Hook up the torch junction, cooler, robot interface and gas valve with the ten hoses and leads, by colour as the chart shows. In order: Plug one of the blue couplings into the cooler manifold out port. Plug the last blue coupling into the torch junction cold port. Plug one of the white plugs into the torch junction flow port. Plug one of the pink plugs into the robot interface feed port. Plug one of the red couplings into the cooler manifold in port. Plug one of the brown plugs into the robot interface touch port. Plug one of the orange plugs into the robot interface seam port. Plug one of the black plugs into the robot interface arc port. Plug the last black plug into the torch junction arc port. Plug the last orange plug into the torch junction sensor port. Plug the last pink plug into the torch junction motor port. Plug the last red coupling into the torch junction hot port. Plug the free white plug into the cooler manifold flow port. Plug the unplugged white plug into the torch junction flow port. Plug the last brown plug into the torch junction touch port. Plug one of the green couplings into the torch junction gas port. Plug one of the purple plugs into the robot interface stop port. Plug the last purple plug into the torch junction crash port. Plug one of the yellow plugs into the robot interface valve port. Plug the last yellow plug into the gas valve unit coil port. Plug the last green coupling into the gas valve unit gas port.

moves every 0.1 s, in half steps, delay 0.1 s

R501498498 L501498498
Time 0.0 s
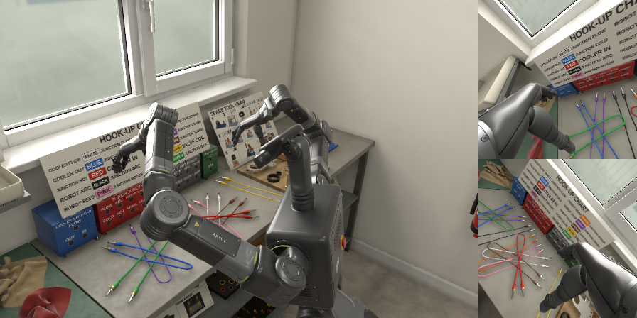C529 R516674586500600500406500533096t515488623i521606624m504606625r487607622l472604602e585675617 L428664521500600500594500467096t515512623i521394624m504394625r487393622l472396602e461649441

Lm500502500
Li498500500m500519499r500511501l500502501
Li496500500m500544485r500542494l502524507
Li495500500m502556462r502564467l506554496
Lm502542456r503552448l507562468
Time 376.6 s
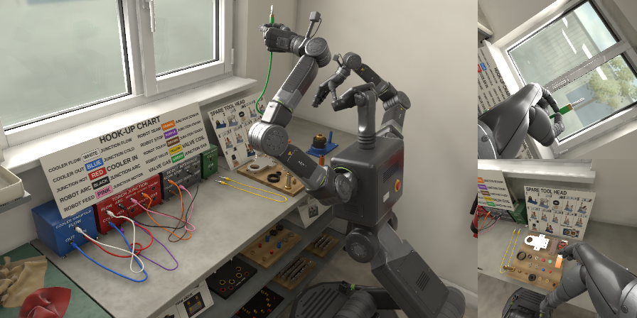C529 R605668689485579441430534563096t515488623i521606624m504606625r487607622l472604602e691670696 L531568600484483597599500516000t518462607i519447609m507455563r490458556l478458551e527637524

hold
hold
hold
hold
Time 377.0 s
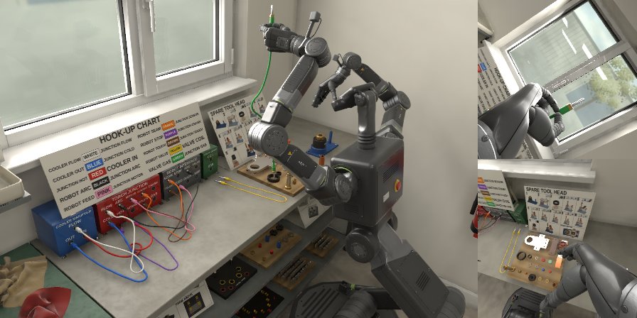C529 R605668689485579441430534563096t515488623i521606624m504606625r487607622l472604602e691670696 L531568600484483597599500516000t518462607i519447609m507455563r490457555l478458551e527637524

hold
hold
hold
hold
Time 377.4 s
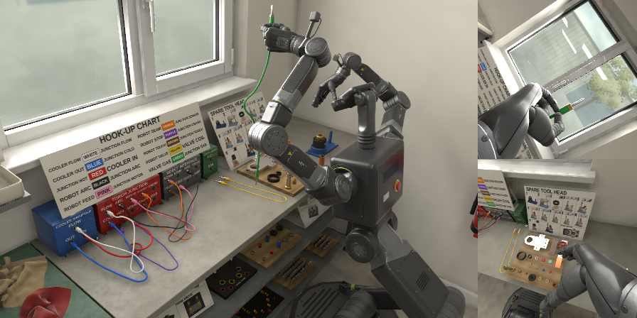C529 R605668689485579441430534563096t515488623i521606624m504606625r487607622l472604602e691670696 L530568600484483597599500516000t518462607i519447609m507455563r490457555l478458551e527637524

hold
hold
hold
hold
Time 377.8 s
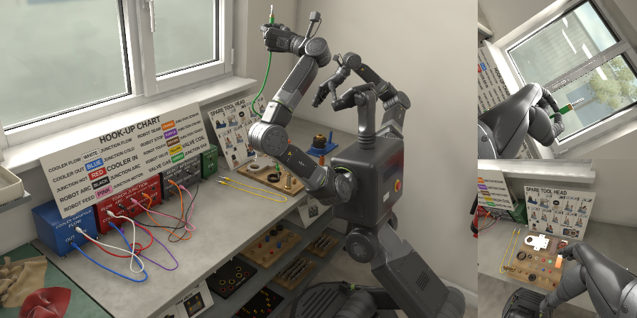C529 R605668689485579441430534563096t515488623i521606624m504606625r487607622l472604602e691670696 L531568600484482597599500516000t518462607i519447609m507455563r490457555l478458551e527637524

hold
hold
hold
hold
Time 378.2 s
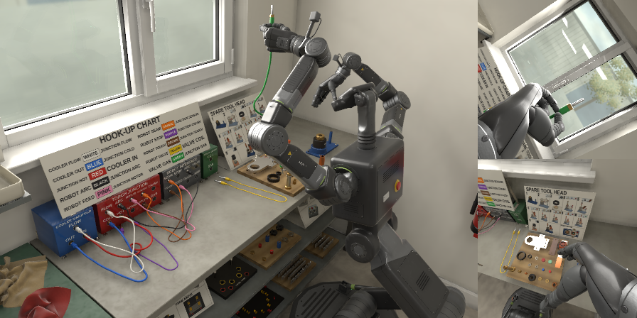C529 R605668689485579441430534563096t515488623i521606624m504606625r487607622l472604602e691670696 L531568600484482597599500516000t518462607i519447609m507455563r490457555l478458551e527637524

hold
hold
hold
hold
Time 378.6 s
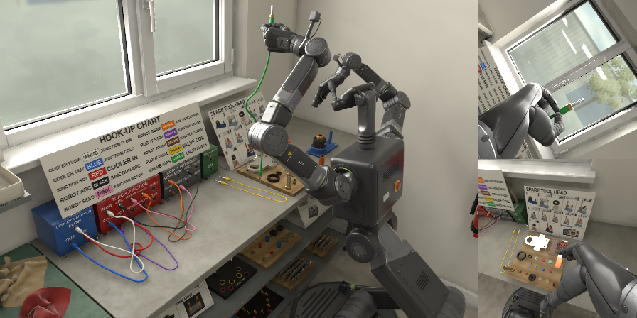C529 R605668689485579441430534563096t515488623i521606624m504606625r487607622l472604602e691670696 L531568600484483597599500516000t518462607i519447609m507455563r490457555l478458551e527637524

hold
hold
hold
hold
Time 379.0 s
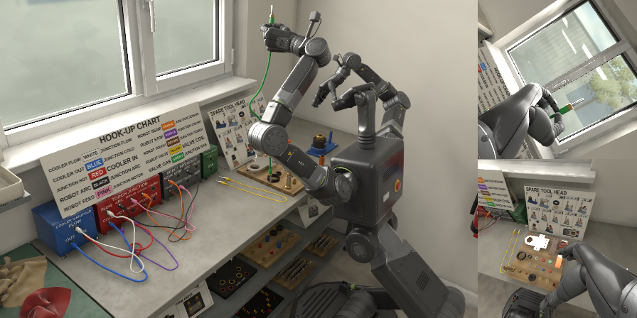C529 R605668689485579441430534563096t515488623i521606624m504606625r487607622l472604602e691670696 L531568600484483597599500516000t518462607i519447609m507455563r490457555l478458551e527637524

hold
hold
hold
hold
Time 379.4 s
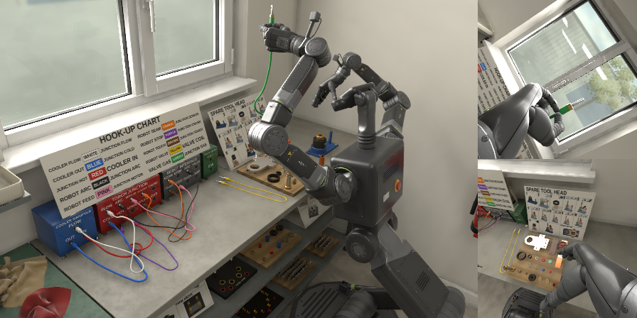C529 R605668689485579441430534563096t515488623i521606624m504606625r487607622l472604602e691670696 L531568600484482597599500516000t518462607i519447609m507455563r490457555l478458551e527637524

hold
hold
hold
hold
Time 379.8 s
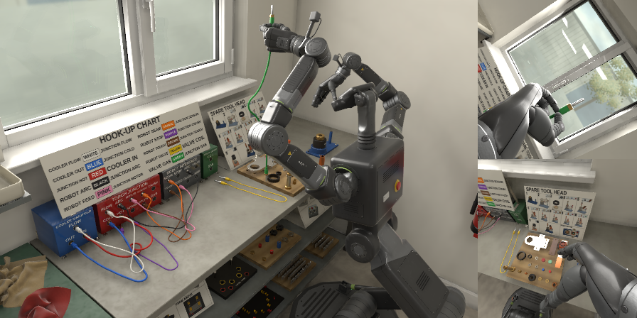C529 R605668689485579441430534563096t515488623i521606624m504606625r487607622l472604602e691670696 L531568600484483597599500516000t518462607i519447609m507455563r490457555l478458551e527637524

hold
hold
hold
hold
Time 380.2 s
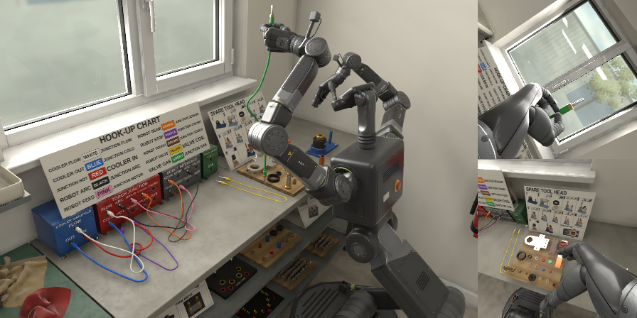C529 R605668689485579441430534563096t515488623i521606624m504606625r487607622l472604602e691670696 L531568600484483597599500516000t518462607i519447609m507455563r490457555l478458551e527637524

hold
hold
hold
hold
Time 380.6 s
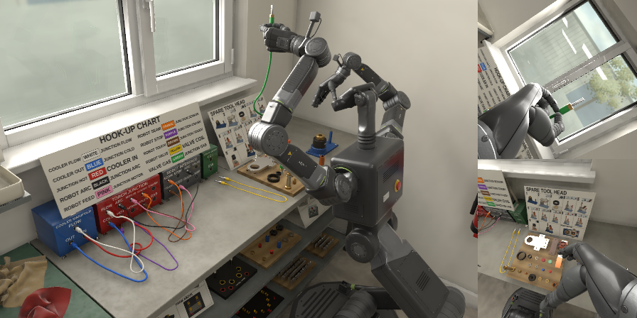C529 R605668689485579441430534563096t515488623i521606624m504606625r487607622l472604602e691670696 L531568600484482597599500516000t518462607i519447609m507455563r490457555l478458551e527637524

hold
hold
hold
hold
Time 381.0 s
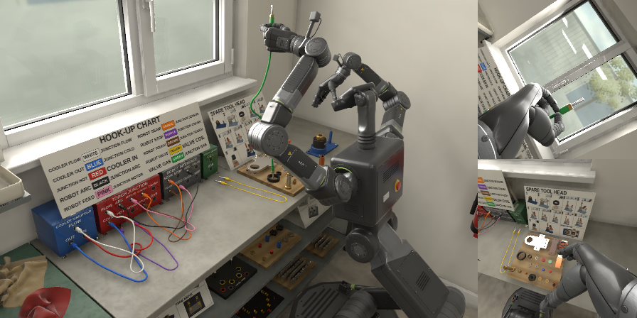C529 R605668689485579441430534563096t515488623i521606624m504606625r487607622l472604602e691670696 L531568600484483597599500516000t518462607i519447609m507455563r490457555l478458551e527637524

hold
Li507526477
L500500498
L499508496
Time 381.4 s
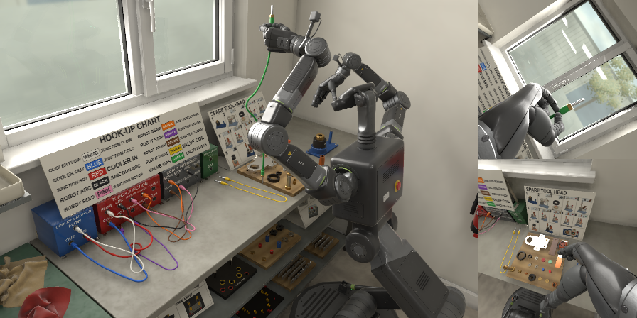C529 R605668689485579441430534563096t515488623i521606624m504606625r487607622l472604602e691670696 L531568600484483597599500516000t518462607i519447609m507455563r490457555l478458551e527637524

L497518495499500502500
L494534493497500503500
L492548492495498503500
L489564490495498503500
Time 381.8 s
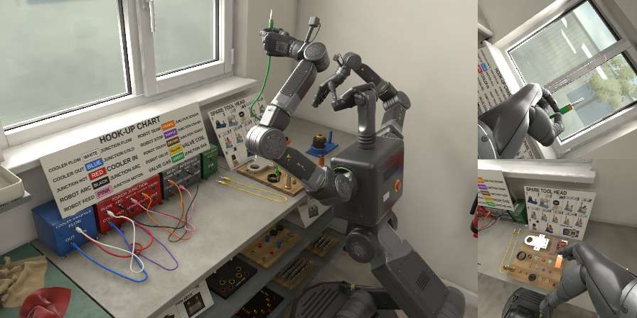C529 R605668689485579441430534563096t515488623i521606624m504606625r487607622l472604602e691670696 L530573599484484597599502517000t518462607i519447609m507455563r490457555l478458551e525639522

L487576487493498504500
L484584483491496504500
L481588480488496503500
L475590475486494501500
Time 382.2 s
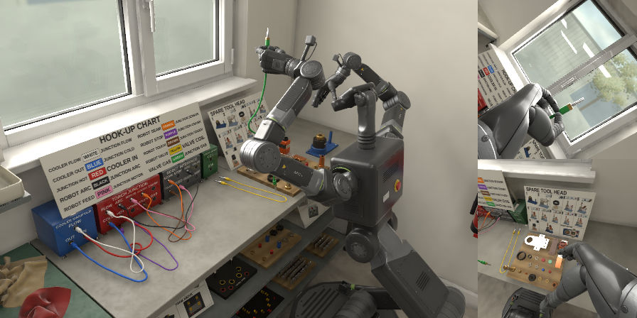C529 R604668689485579441430534563096t515488623i521606624m504606625r487607622l472604602e691670696 L528586598482487598598505518000t518462607i519447609m507455563r490457555l478458551e521647516

L469590466486494501500
L461590458486492501500
L458590453484492500500e508566430
L454590447481490498500
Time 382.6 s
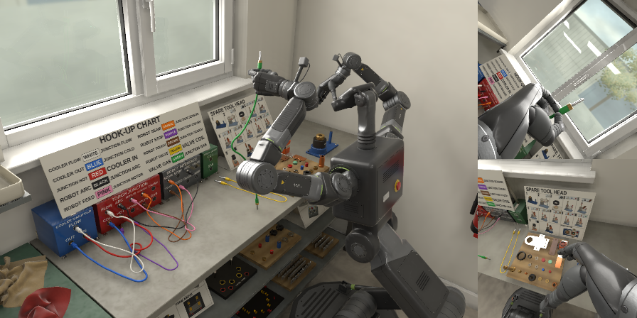C529 R604668689485579441430534563096t515488623i521606624m504606625r487607622l472604602e691670696 L520607591477496597597508523000t518462607i519447609m507455563r490457555l478458551e518659505

L452590444481490496500
L449590442478488495500
L447588441478486493500
L444588439475486492500
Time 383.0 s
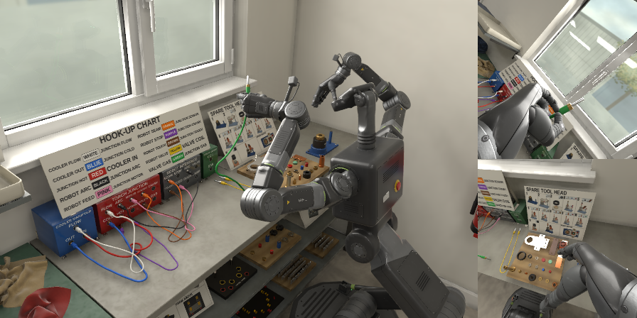C529 R604668689485579441430534563096t515488623i521606624m504606625r487607622l472604602e691670696 L510625580470510595595509529000t518462607i519447609m507455563r490457555l478458551e522674491

L441586436475484490500
L439586434472484488500
L439586434472482486500
L439588434472482484500
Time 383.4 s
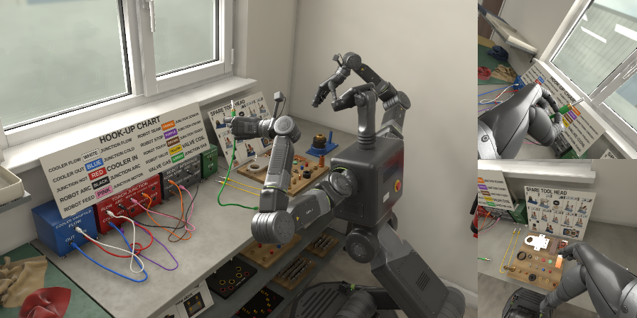C529 R604668689485579441430534563096t515488623i521606624m504606625r487607622l472604602e691670696 L498643567462528588593508537000t518462607i519447609m507455563r490457555l478458551e530686480

L439586434469482481500
L436586439468480479500
L437586451468480479500
L439586467468478477500
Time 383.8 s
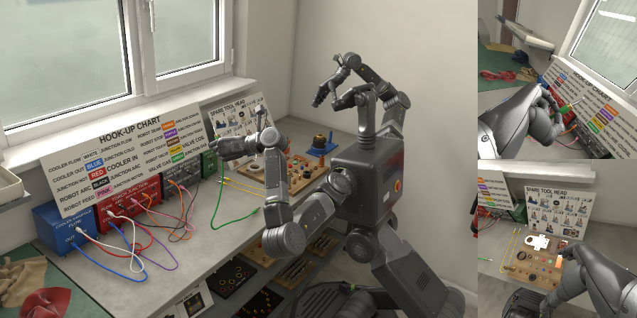C529 R605668689485579441430534563096t515488623i521606624m504606625r487607622l472604602e691670696 L486661554457550575588505547000t518462607i519447609m507455563r490457555l478458551e537692473

L439588484465478475500
L439586502465478473500
L439588519466478471500
L438588533466478469500
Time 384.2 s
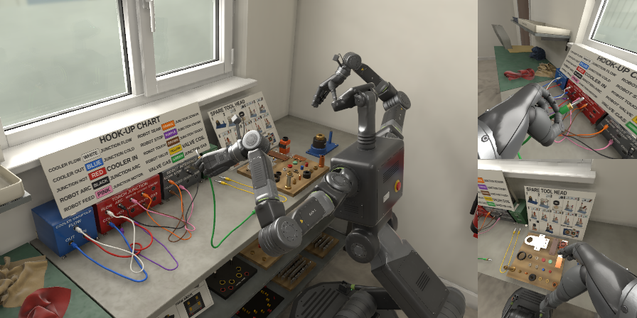C529 R604668689485579441430534563096t515488623i521606624m504606625r487607622l472604602e691670696 L474680551458572555581503558000t518462607i519447609m507455563r490457555l478458551e535690475

L439588539465478467500e426472577
L442586541465478467500e428472585
L447576537468478469500e436474585
L456566531473480472500
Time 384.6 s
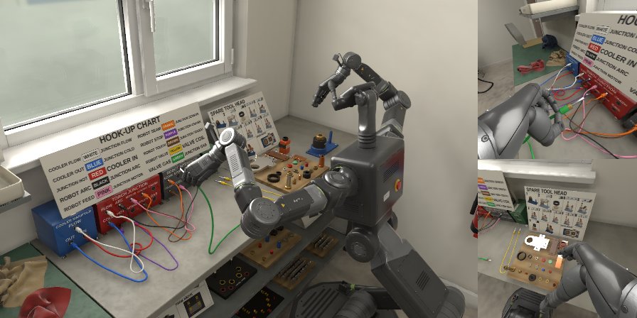C529 R604668689485579441430534563096t515488623i521606624m504606625r487607622l472604602e691670696 L462698558470590531572500569000t519462607i519447609m507455563r490457555l478458551e521685489

L465550525478484477500
L477532516486490485500
L488520509492494492500
L495508503495496497500
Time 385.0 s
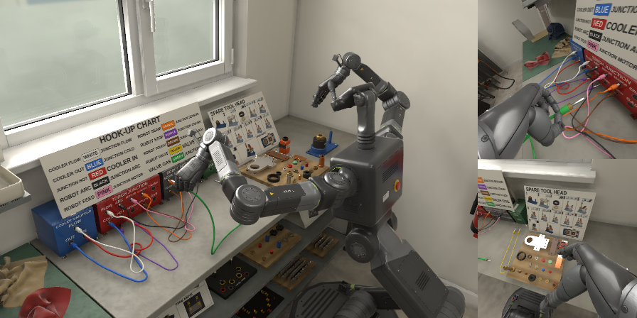C529 R604668689485579441430534563096t515488623i521606624m504606625r487607622l472604602e691670696 L456708562482597516565500576000t518462607i519447609m507455563r490457555l478458551e513683503

L498502500498498499500
hold
hold
hold
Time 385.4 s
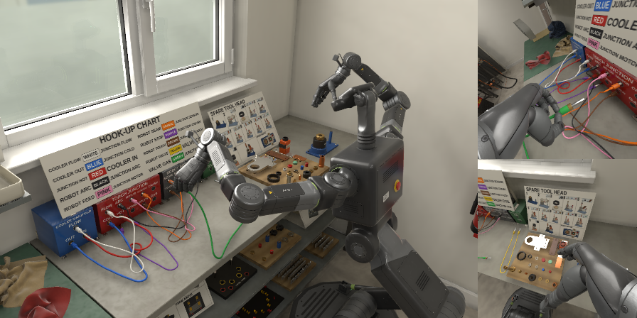C529 R604668689485579441430534563096t515488623i521606624m504606625r487607622l472604602e691670696 L455709562483597514564500577000t518462607i519447609m507455563r490457555l478458551e512683505

hold
L502496501
hold
L502496501
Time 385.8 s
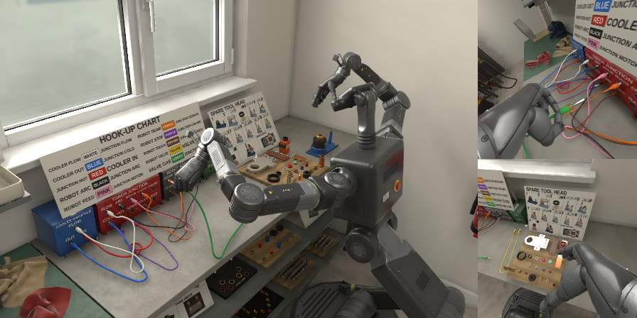C529 R604668689485579441430534563096t515488623i521606624m504606625r487607622l472604602e691670696 L456709562483597515564500576000t518462607i519447609m507455563r490457555l478458551e512683505

hold
hold
L496506507
L488518517500500498500
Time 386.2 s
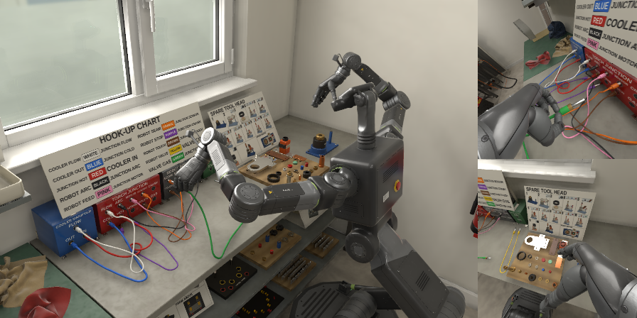C529 R604668689485579441430534563096t515488623i521606624m504606625r487607622l472604602e691670696 L456708562483597515564500576000t518462607i519447609m507455563r490457555l478458551e512682505

L475538533497500497500
L464552546497500497500
L454566558497500497500
L451574563497500497500
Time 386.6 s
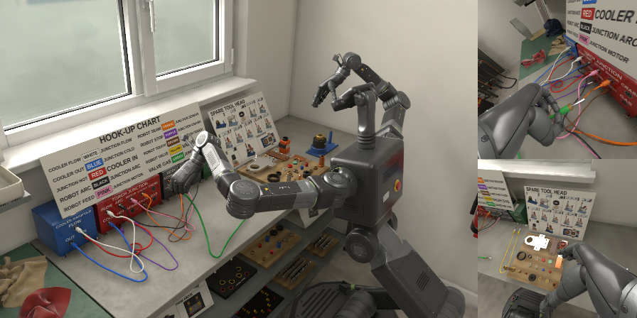C529 R604668689485579441430534563096t515488623i521606624m504606625r487607622l472604602e691670696 L450717570485598513564500576000t518462607i519447609m507455563r490457555l478458551e509684512

L456576556497500497500
L462570546498500499500
L469564532498498499500
L477558522
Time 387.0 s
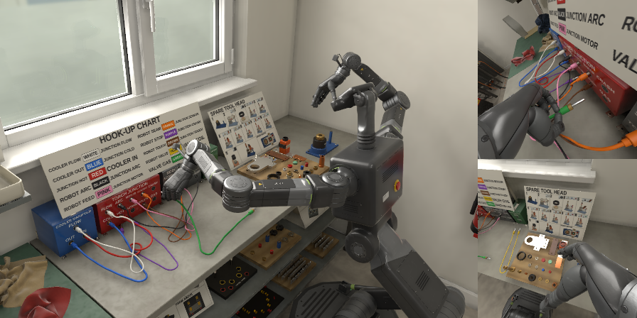C529 R604668689485579441430534563096t515488623i521606624m504606625r487607622l472604602e691670696 L441732580488599511564500576000t518462607i519447609m507455563r490457555l478458551e505687525

L481552515
L486542512
L491528506
L495516503500498502500t503475481i506525479
